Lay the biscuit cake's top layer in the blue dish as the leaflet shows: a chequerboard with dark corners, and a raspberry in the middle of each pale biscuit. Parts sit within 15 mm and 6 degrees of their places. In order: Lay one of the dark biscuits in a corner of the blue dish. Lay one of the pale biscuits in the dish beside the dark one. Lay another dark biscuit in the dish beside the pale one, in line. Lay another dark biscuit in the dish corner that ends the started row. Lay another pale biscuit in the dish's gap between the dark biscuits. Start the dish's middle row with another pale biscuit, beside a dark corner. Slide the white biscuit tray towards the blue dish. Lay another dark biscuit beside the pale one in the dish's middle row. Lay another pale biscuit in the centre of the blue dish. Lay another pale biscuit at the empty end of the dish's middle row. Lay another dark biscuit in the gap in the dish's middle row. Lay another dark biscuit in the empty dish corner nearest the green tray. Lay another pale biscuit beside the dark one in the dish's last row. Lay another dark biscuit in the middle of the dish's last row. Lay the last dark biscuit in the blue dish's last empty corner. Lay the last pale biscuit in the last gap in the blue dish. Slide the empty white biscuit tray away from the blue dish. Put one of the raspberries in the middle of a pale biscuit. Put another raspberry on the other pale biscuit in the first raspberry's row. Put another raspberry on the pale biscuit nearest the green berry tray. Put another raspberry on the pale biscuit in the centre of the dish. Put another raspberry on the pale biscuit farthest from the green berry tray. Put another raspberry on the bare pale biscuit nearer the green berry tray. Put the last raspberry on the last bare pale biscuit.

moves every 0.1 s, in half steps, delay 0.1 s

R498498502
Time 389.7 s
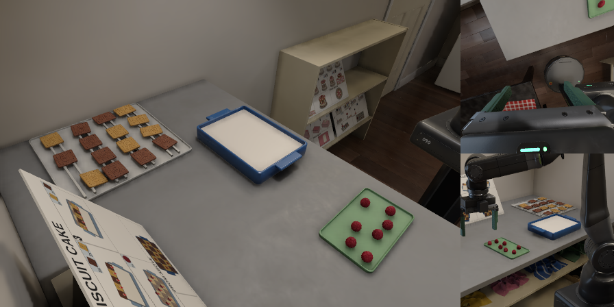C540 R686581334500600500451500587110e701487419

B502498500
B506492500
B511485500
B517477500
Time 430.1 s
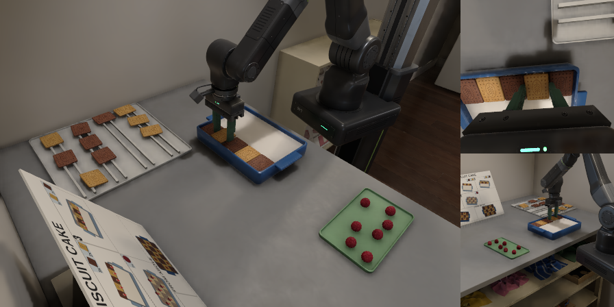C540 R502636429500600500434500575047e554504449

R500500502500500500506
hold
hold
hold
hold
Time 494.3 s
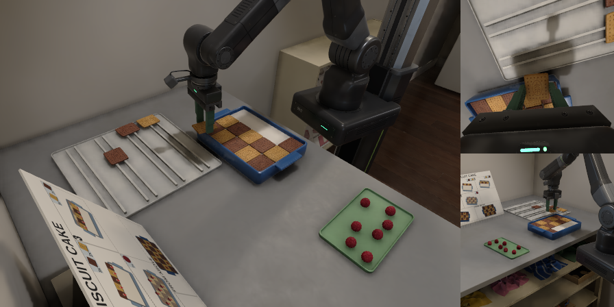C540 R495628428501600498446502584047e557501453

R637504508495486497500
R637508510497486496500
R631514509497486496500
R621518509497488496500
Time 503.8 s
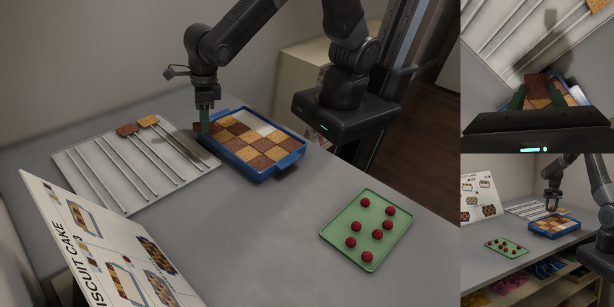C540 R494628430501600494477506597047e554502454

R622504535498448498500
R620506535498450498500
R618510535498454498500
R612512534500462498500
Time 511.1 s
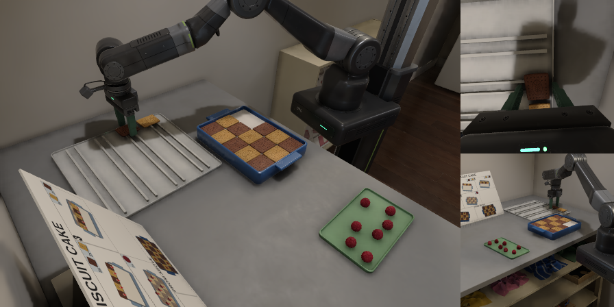C540 R428643442500600500432500573056e512547455

hold
hold
R502498500500500500497
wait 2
R510480501
R523460505500500502500
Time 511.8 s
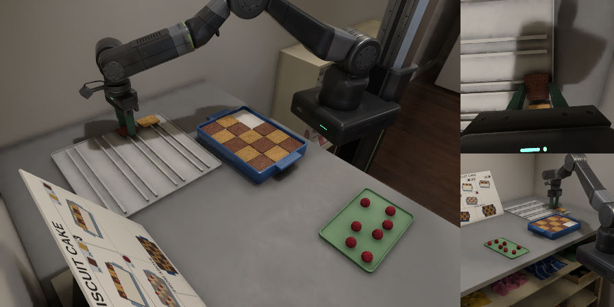C540 R428642442501600500432500573047e512545455

R558446512503500504500
R596448518505500505500
R621456523507500505500
R629470526509502505500
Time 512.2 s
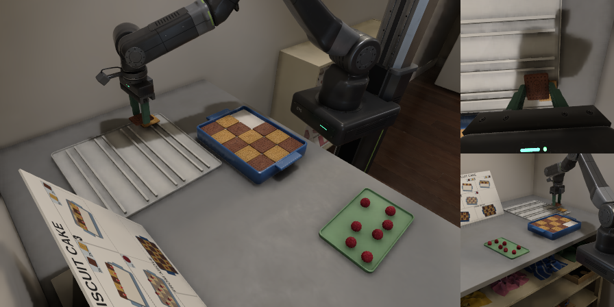C540 R446632446497600503432496573047e526524457

R631480527509502505500
R633486527507502505500
R633490527507502505500
R633494527509502505500
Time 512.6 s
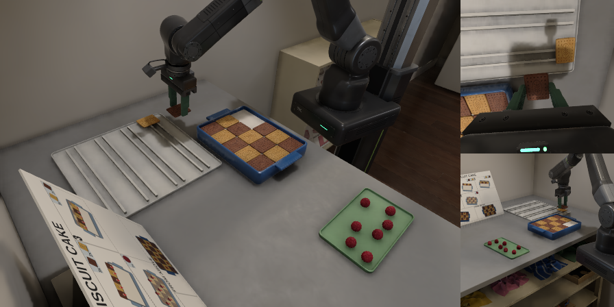C540 R474629451492599508433489574047e544507460

R633498527508502503500
R633502527507502503500
R631506525505502503500
R621508525505500503500
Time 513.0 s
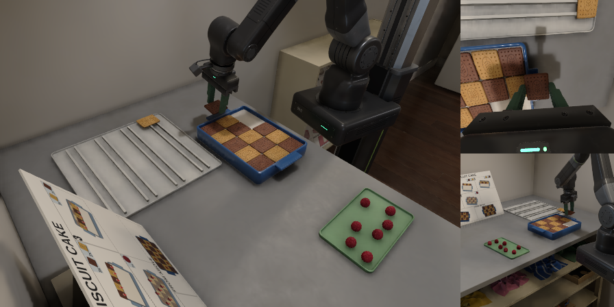C540 R499629456489599513435483574047e557498462

R592510519504500501500
R558510512
R527506506
R508502503
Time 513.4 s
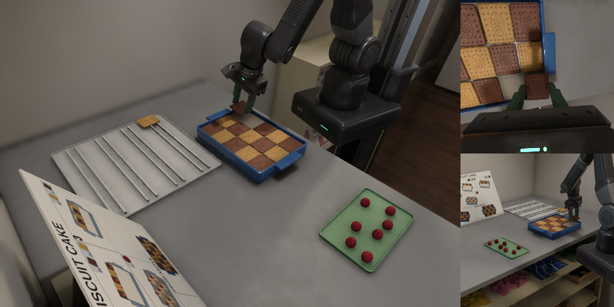C540 R516631460488598515435481573047e567494463

hold
hold
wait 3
R500500502
hold
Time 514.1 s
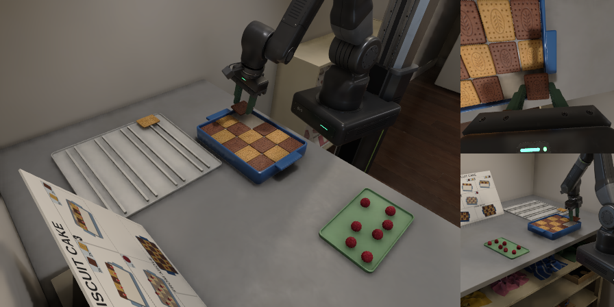C540 R516631460488598515435481573047e567494463

hold
hold
R504512499
R504522497
R504524497
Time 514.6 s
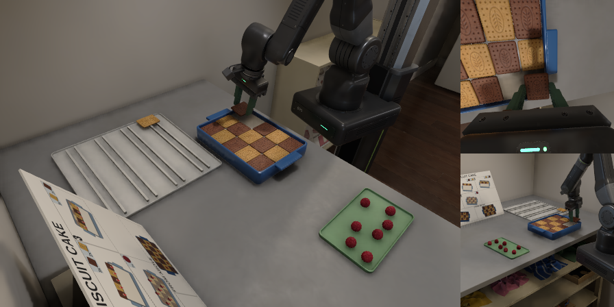C540 R516634460488598515435481574047e565495461

R502518500500500502500
R502510502
hold
hold
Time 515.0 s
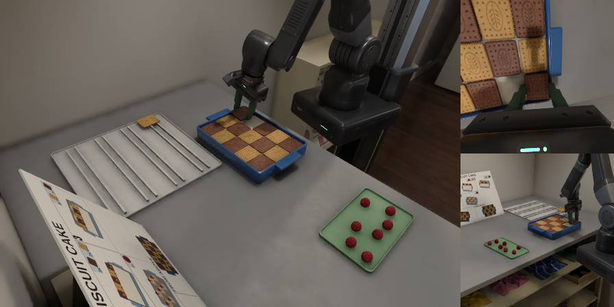C540 R517636460488598515435480573047e563496460

R502498500500500500506
hold
hold
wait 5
R498482502
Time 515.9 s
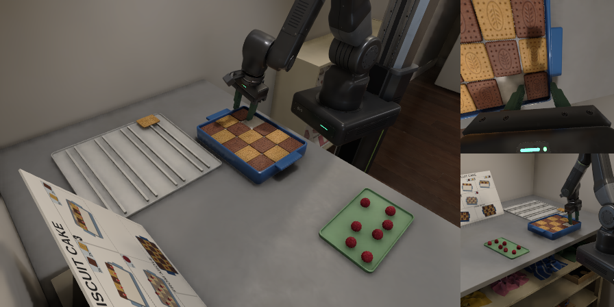C540 R517636460488598515435480573053e563496460

R488466502498500500507
R455464498496500499500
R416474494495500495500
R394486493495500493500
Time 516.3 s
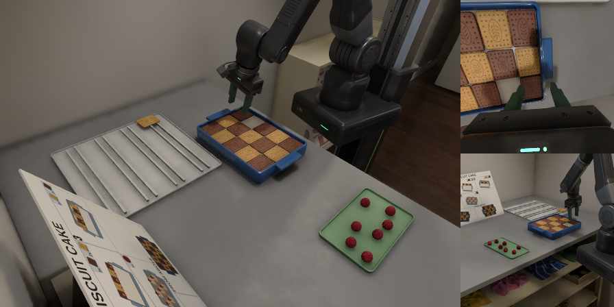C540 R507630459489599513435483574060e563495463

R388496494493498493500
R388500494493498495500
R386504494493498495500
R388506494493498495500
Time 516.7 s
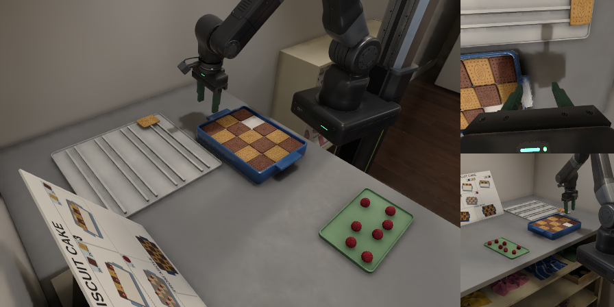C540 R482630457494600508433491574060e548503463

R388508494493500495500
R390510492493500497500
R390514494493498497500
R394518495493498497500
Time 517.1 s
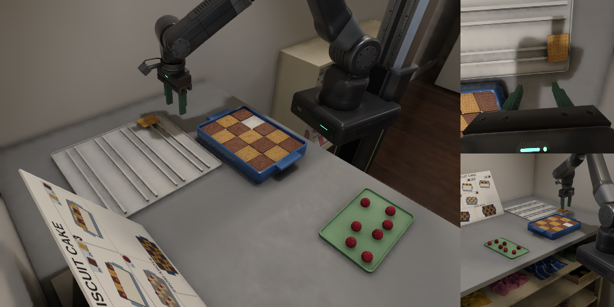C540 R458632456498600503432497573060e531516463

R402520494495500497500
R426518495498500498500
R455514496
R480506499498500502500
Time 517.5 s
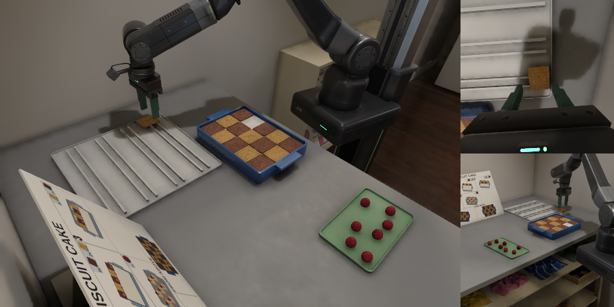C540 R441636455501600501432500573060e520529462

hold
hold
hold
hold
hold
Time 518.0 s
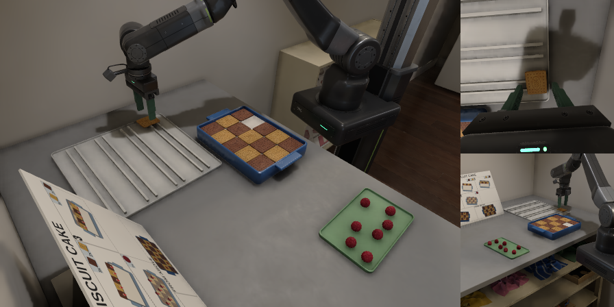C540 R440637455500600500432500573060e520530462

hold
R504496499
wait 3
R504514499
R504530499
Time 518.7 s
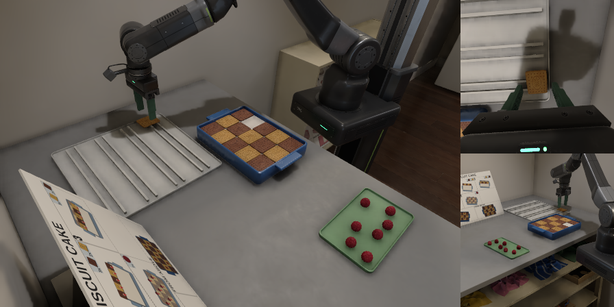C540 R441637455500600500432500573060e520530462

R504530499
R502520500
R502510500
R502506500
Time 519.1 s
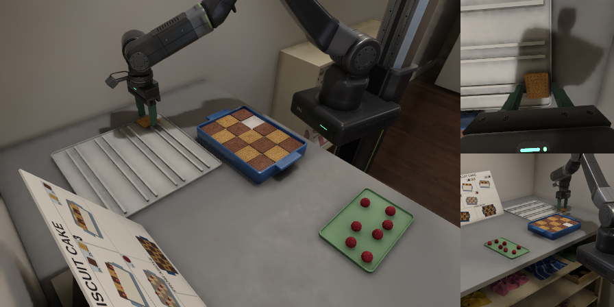C540 R441643455500600500432500573060e518532461

hold
hold
R502496500500500500485
hold
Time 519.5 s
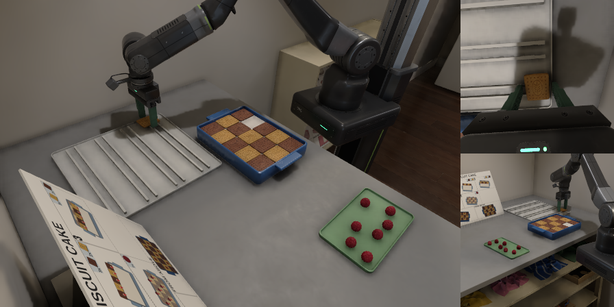C540 R441643455500600500432500573060e518533461

R502498500
hold
hold
hold
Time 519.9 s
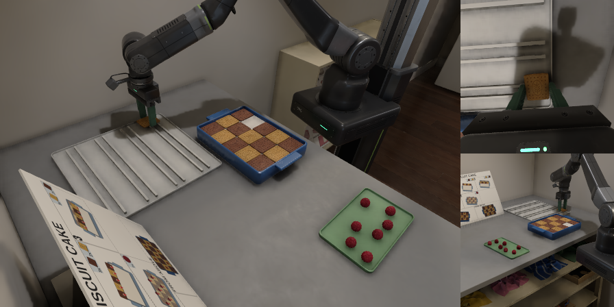C540 R441643455500600500432500573047e518533461

hold
R502498500500500500497
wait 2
R508480501
R522462499
R556450498
R592452495
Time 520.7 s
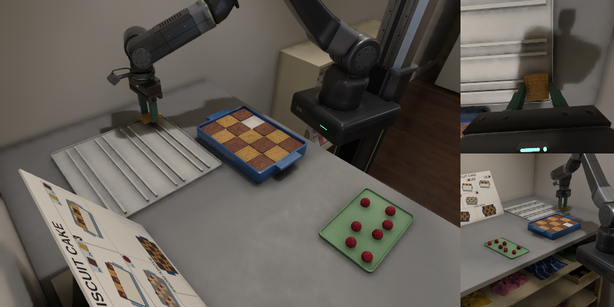C540 R446637454500600500432500573047e523526462

R614460493
R622472492500502500500
R624482494
R626486494
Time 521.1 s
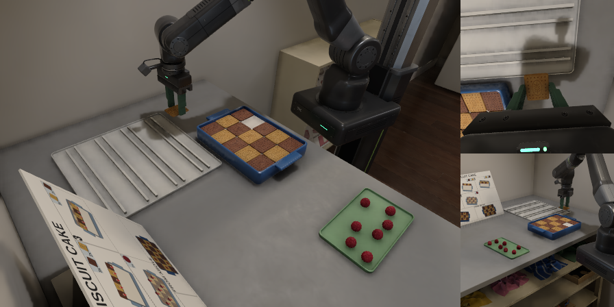C540 R472630453499600500433500574047e540509463

R626490494
R626494494
R626498494
R626502494500502498500
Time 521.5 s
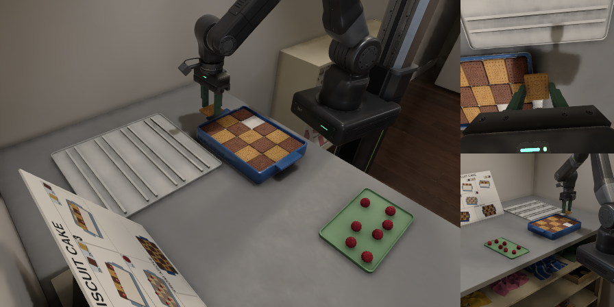C540 R495629452499600500433500574047e552501463

R622508494
R612512494
R586510495
R554508498
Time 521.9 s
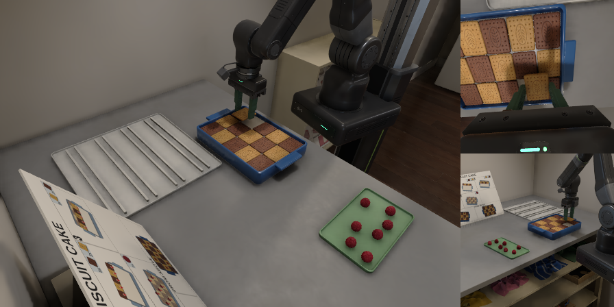C540 R522631450500600500433500575047e568494463

R526506500
hold
hold
hold
hold
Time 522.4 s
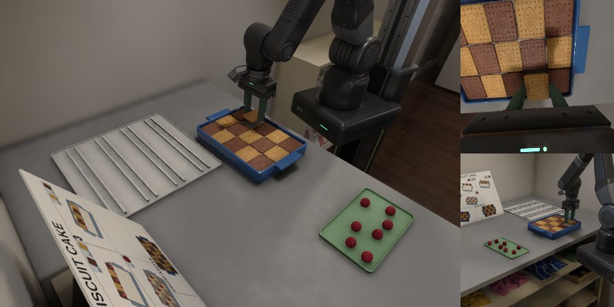C540 R525632450500600500433500575047e569493462

hold
R500500502
hold
R500500500
R500500500
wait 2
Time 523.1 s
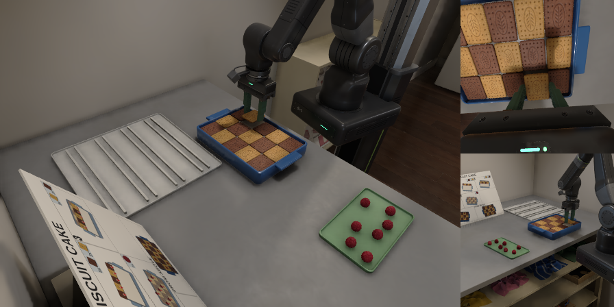C540 R525633450500600500433500575047e568493462

R502508500
R504516499
R504518499
R502514500
R502508500
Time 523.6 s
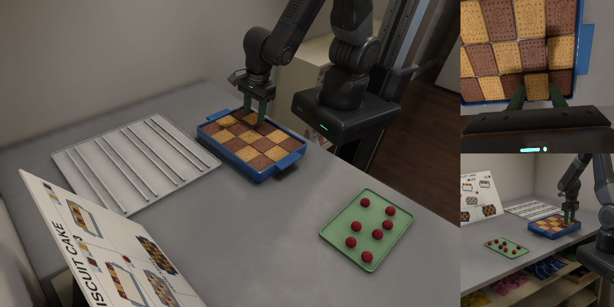C540 R525636450500600500433500575047e566495460

hold
hold
hold
R500498502500500500506
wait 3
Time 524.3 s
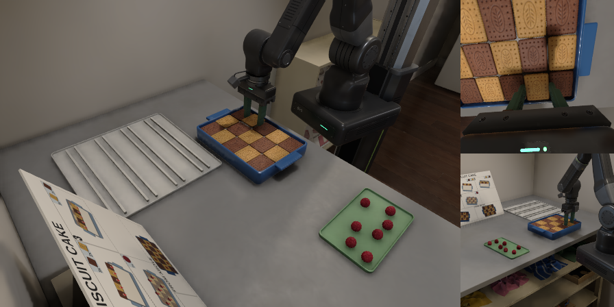C540 R525636450501600500433500575047e565495460

hold
hold
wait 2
R493484497500498500500
R480468491500490500460
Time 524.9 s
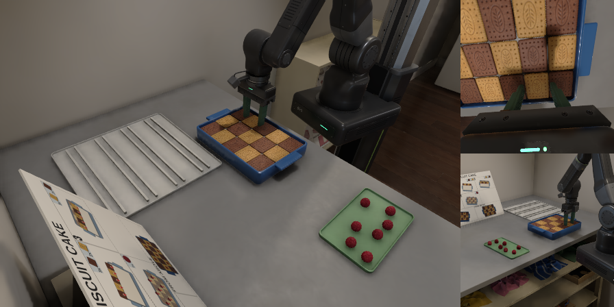C540 R525636450501600500433500574053e565495460

R448466475500468500500
R415472460500446500500
R396484451500432500500
R389490448500426502500
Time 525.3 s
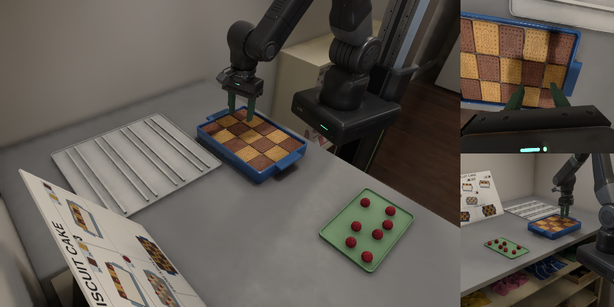C540 R508629442501600500411501546036e561497459

R387496446500424502500
R389500448500426500500
R389506448498428500500
R389506448498428502500
